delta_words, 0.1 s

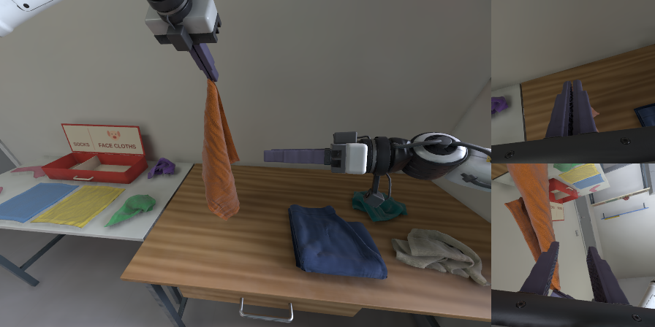R 64 184 330, -90 21 39, -44 -37 -82, 43. L -91 32 509, 19 67 72, 97 0 -26, 2. Base. Head 5 32. Camera 1385, 0 53 85, 100 0 0

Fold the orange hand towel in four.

R left 19 up 27 away 15 tipnear 21 cw 9 tipleft 17 L right 0 tipaway 0 close 2 B500500500
